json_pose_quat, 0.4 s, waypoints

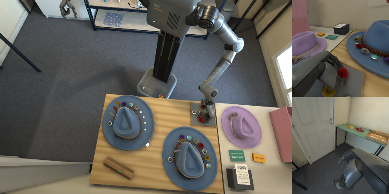R 294 -670 1131, 25 44 -86, 77 -63 -10, 31, tips 17 14 123, 26 79 125, 6 44 75, -13 40 67. L 439 511 872, 45 -23 -87, -29 -95 10, 15, tips 17 -26 124, 26 -70 125, 6 -44 71, -13 -40 63. Base. Camera 912 257 1963, -36 -16 -92, -48 88 4
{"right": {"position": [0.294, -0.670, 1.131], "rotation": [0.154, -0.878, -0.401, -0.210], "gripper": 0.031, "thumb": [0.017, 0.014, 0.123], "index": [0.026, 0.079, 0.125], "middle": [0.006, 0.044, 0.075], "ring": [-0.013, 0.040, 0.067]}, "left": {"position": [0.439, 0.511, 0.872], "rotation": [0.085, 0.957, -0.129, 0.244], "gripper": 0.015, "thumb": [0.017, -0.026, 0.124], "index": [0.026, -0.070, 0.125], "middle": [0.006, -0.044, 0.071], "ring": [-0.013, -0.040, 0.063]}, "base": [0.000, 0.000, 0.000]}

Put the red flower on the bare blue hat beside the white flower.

{"right": {"position": [0.294, -0.669, 1.131], "thumb": [0.017, 0.013, 0.123]}, "left": {"position": [0.440, 0.511, 0.889], "gripper": 0.000, "thumb": [0.017, -0.031, 0.123], "index": [0.026, -0.065, 0.124], "middle": [0.006, -0.044, 0.068], "ring": [-0.013, -0.041, 0.060]}}
